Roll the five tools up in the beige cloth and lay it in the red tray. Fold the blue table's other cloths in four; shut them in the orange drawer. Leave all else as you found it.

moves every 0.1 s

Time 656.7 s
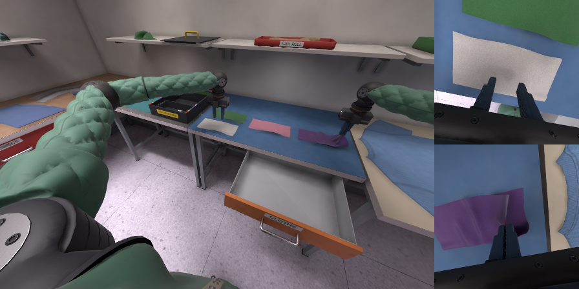C541 R661612401500600500590500457002e674545274 L502612440500600500591500459038e391553379

R503501497501500503500
R506505496503500506500
R509509494504500509500
R510511493505500511500
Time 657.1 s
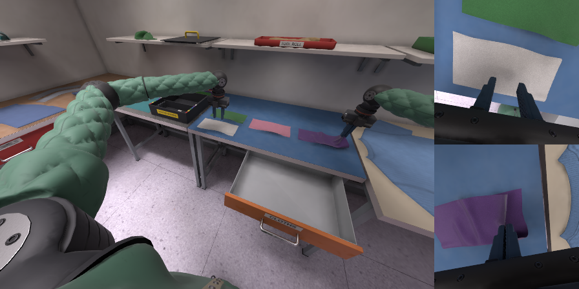C541 R664615400490599504590510458002e676548271 L502612440500600500591500459038e391553379

R511512493506500512500e505520492
R511512494507500513500e505520490
R509511494507500514500 Le506501503
R508511494507500515500
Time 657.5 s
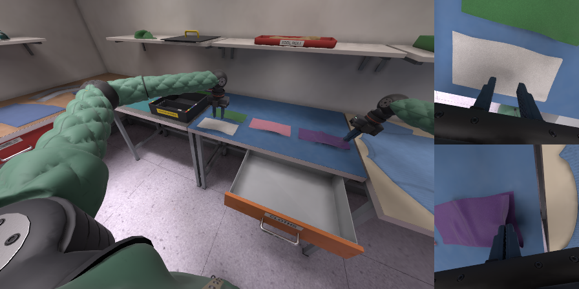C541 R668621397471595513586532460002e680555264 L502611440500600500591500459038e391553379

R507507496507500514500
R506510496506500512500
R505506497505500510500
R502503498503500507510
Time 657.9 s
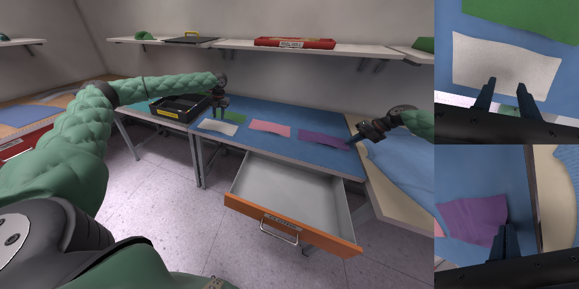C541 R671625396456588520579548463002e682563259 L502612441500600500591500459038e391552380

R499500499502500503507
R497497500501500501512
R496496500
R497496500500500500506
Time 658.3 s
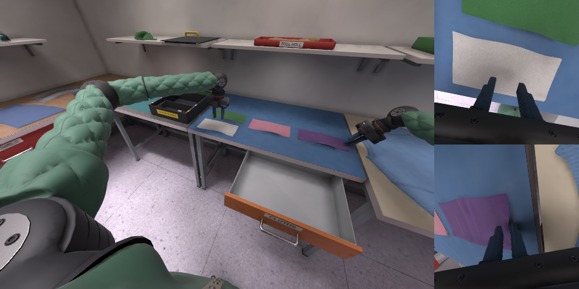C541 R670625397455587521578550463017e682564258 L502612441500600500591500459038e391552380

R501491499
R503486497499500499505
R501484496498500495500
R496486496495500490506
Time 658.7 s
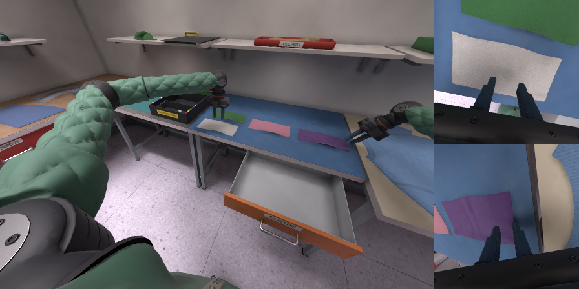C541 R670620396459589519581545462028e682562258 L502612441500600500591500459038e390552380

R492489496493500486500
R489491498493500484506
R487493497492500483500
R487492497492501483504
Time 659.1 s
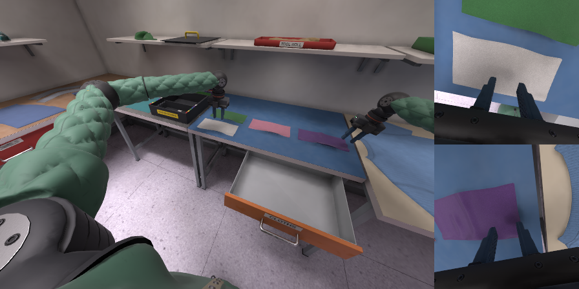C541 R666617395481598509588521458038e681554262 L502612441500600500591500459038e391552380

R490491497493501485500e489483523 Le507503504
R491493498494500486500
R493494498495500489500
R495495498496500493500
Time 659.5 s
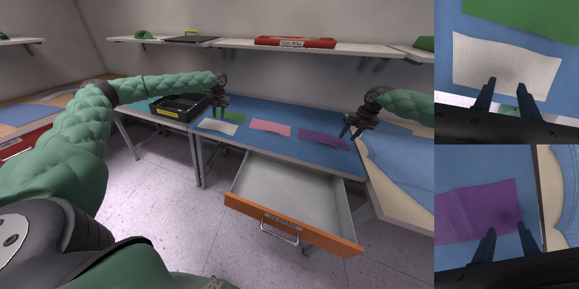C541 R663614394499600501590502457038e678546267 L503611441500600500591500459038e391551379

hold
R499498499500500499503
hold
R500499499500500500500
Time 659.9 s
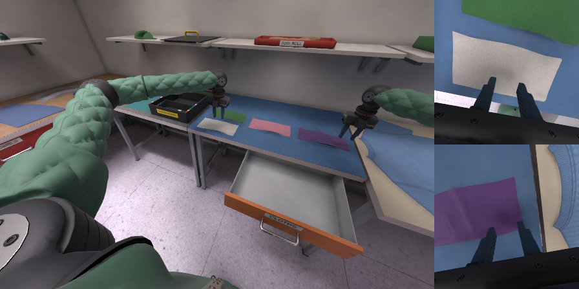C541 R663614394500600500590500457041e678545268 L502611441500600500591500459038e391551379

R499499499
hold
hold
hold
R497500502
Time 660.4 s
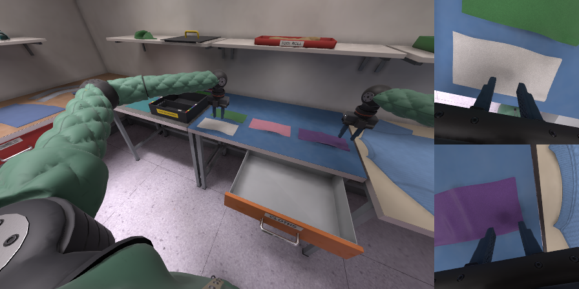C541 R662614394500600500590500457041e678545268 L502611441500600500591500459038e391551379

R493501505500500500504
R489503509
R488504512500500500507
R486505513
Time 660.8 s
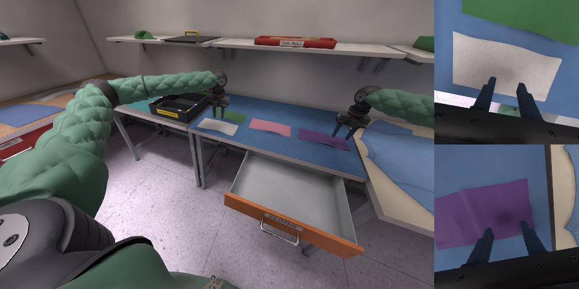C541 R658616399500600500590500457048e675546272 L502611441500600500591500459038e391551379

R485504513500500500504
R486504512e486505524
R486505513500500500503e486504523
R486505512 Le506503503
